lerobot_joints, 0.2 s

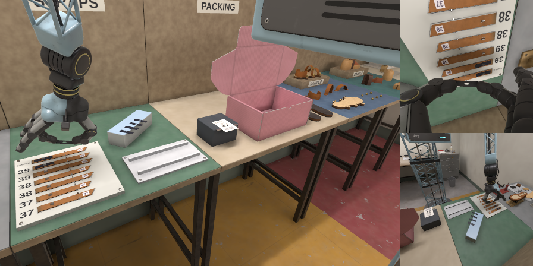R joints -44 75 -27 91 -80 -21 55, 751 310 86, 29 13 -95, 33 92 22, 38, tips 0 -31 158, 30 105 171, 0 30 159, -30 106 171. Torso joints 785. Base. Camera 12 442 496, 64 -60 -49, -66 -75 5
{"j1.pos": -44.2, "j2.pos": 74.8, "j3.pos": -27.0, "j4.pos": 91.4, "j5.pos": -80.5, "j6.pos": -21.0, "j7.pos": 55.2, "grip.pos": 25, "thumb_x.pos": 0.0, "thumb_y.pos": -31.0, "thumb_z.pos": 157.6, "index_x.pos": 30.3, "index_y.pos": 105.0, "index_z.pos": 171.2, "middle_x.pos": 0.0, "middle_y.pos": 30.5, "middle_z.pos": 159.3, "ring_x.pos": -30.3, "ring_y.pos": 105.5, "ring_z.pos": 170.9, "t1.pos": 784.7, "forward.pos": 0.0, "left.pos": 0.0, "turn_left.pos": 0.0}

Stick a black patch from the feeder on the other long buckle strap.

{"j1.pos": -48.9, "j2.pos": 78.5, "j3.pos": -32.4, "j4.pos": 86.5, "j5.pos": -93.6, "j6.pos": -27.2, "j7.pos": 70.4, "grip.pos": 16, "thumb_x.pos": 0.0, "thumb_y.pos": -29.5, "thumb_z.pos": 157.3, "index_x.pos": 30.3, "index_y.pos": 104.9, "index_z.pos": 171.3, "middle_x.pos": 0.0, "middle_y.pos": 27.8, "middle_z.pos": 158.4, "ring_x.pos": -30.3, "ring_y.pos": 105.4, "ring_z.pos": 170.9, "t1.pos": 784.4, "forward.pos": 0.0, "left.pos": 0.0, "turn_left.pos": 0.0}
